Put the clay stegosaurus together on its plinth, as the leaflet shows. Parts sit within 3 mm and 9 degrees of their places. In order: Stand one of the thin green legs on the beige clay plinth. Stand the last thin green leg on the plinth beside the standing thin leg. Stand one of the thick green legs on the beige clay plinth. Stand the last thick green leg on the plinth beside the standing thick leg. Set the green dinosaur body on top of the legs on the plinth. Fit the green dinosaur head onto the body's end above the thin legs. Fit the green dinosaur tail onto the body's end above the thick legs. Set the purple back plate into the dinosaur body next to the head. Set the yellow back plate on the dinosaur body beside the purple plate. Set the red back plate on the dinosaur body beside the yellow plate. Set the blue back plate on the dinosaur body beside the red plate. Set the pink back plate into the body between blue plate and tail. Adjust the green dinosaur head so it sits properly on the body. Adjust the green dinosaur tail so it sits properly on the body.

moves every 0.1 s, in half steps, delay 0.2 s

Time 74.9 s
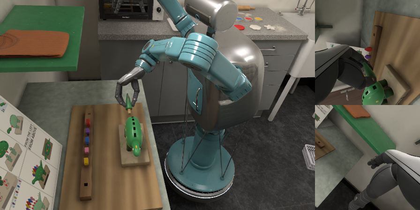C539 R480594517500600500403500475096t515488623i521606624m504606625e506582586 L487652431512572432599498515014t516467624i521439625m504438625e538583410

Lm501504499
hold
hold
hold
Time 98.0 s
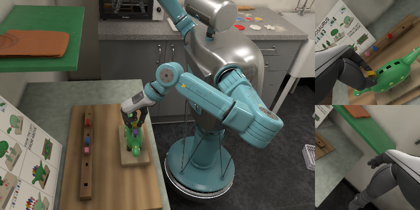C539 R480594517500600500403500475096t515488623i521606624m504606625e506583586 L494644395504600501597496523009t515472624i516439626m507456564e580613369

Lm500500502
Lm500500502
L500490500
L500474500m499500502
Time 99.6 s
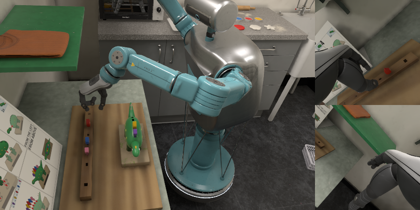C539 R480594517500600500403500475096t515488623i521606624m504606625e506583586 L456645415501600500598499522017t515476624i515430626m506457574e544603386

L494536502
hold
hold
L500500500
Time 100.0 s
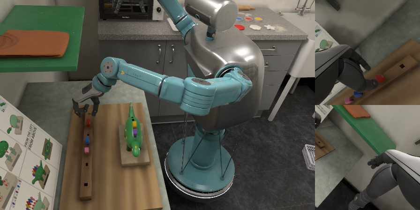C539 R480594517500600500403500475096t515488623i521606624m504606625e506582586 L450656418500600499597500523017t515476624i515430626m506457574e539607389

hold
L500504500t500497500i500504500
L500518500t500495500i500506500
L500534500t500495500i500507500
L500542500t500495500i500507500
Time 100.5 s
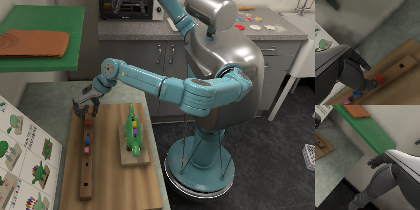C539 R480594517500600500403500475096t515488623i521606624m504606625e506582586 L450657418500600499597500522016t515476624i515431626m506457574e539607389

L500540500t500496500i501507500
L502526500t500496500i501507500
Lt500495500i501507500
L500500500t499495500i500507500
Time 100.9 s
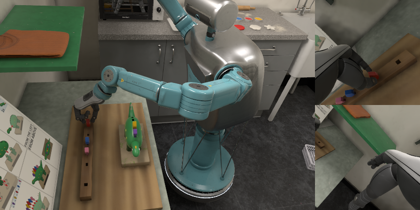C539 R480594517500600500403500475096t515488623i521606624m504606625e506582586 L450665418500600499597500523006t515469625i516439626m506457574e538610388

Lt500498499i500505498
Lt500494498i501510496m500500498
Lt501488496i502513495m500500497
Lt501484495i502512495m500500497
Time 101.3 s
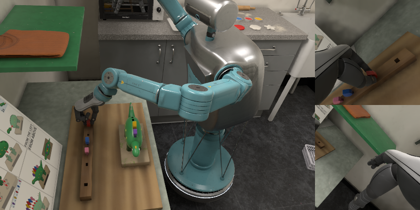C539 R480594517500600500403500475096t515488623i521606624m504606625e506582586 L450666418500600499597501523002t515467625i516444627m506457574e538611388

Lt502484495i502511495m500500497
Lt502485495i502510495m500500497
Lm500500497
hold
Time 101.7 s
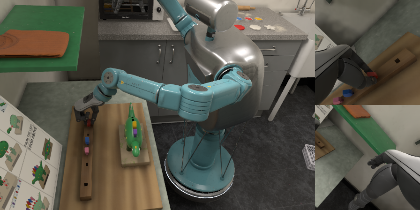C539 R480594517500600500403500475096t515488623i521606624m504606625e506582586 L450666418499600499597501523001t515468625i516447626m506457571e538611388

L500490500i502514494m500500497
L500474500
L506452498e512474500
L516428493m500500497e522464497
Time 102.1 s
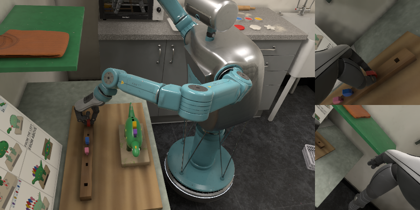C539 R480594517500600500403500475096t515488623i521606624m504606625e506582586 L450665418500600499597500523001t515466624i516444626m506457568e538611388

L535420485502500498500e534468487
L561426476502500496500e553474472
L579444467m500499498e567484461
L589454465500500496500e573490459
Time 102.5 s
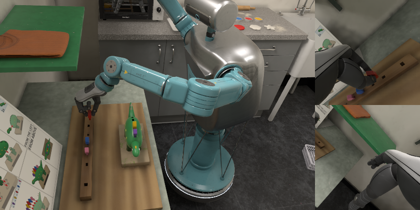C539 R480594517500600500403500475096t515488623i521606624m504606625e506583586 L453652417500600500597500523001t515466624i516444626m506456564e542605387

L595464462502500494500e579498459
L595468462502500494500
L591470463502500494500
L589468463500500494500
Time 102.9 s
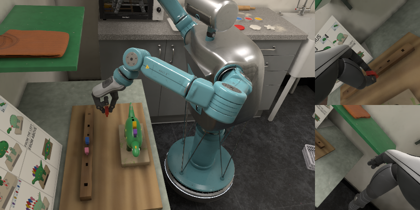C539 R480594517500600500403500475096t515488623i521606624m504606625e506582586 L472642409502600501597497523001t515466624i516444626m506455563e558602378

L573480471500500494500
L547500482
L522512491
hold
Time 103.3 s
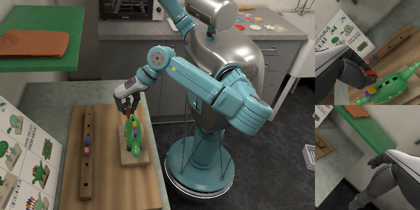C539 R480594517500600500403500475096t515488623i521606624m504606625e506582586 L490636402505600501597494523001t515466624i516444626m506455563e572606372

L502504500
hold
hold
hold
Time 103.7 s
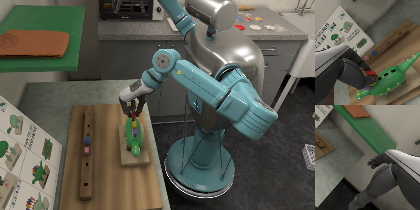C539 R480594517500600500403500475096t515488623i521606624m504606625e506582586 L493638401507600501597493522001t515466624i516444626m506455563e575608371

hold
L500500500500502502500
L500500500500502504500
L502502500500500504500
L502502500500500504500
L502502500500500504500
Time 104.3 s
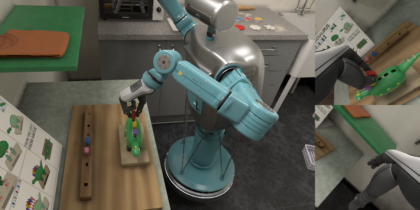C539 R480594517500600500403500475096t515488623i521606624m504606625e506582586 L493638401505600501597495522001t515466624i516444626m506455563e575608371

L502500500500500504500
L502502500
L502504500500500502500
L500506500500500502500
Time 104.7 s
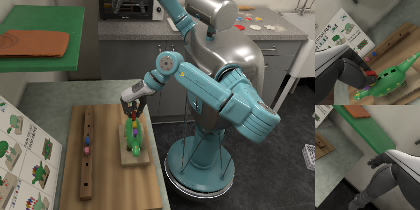C539 R480594517500600500403500475096t515488623i521606624m504606625e506582586 L493638401502600501598498522001t515466624i516444626m506455563e577609370

L500508500500500502500
L500510500
L500510500
L500510500
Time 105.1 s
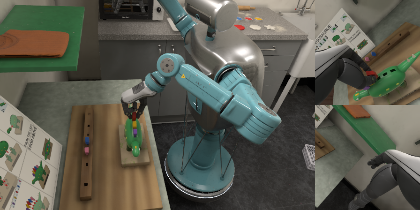C539 R480594517500600500403500475096t515488623i521606624m504606625e506582586 L493639401501600501598499522001t515466624i516444626m506455563e578610370

L500512500
L500512500
L500510500
L500508500
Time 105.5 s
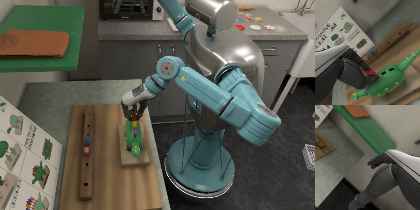C539 R480594517500600500403500475096t515488623i521606624m504606625e506582586 L493642401501600501598499522001t515466624i516444626m506455563e578611369

hold
L500502500
hold
hold
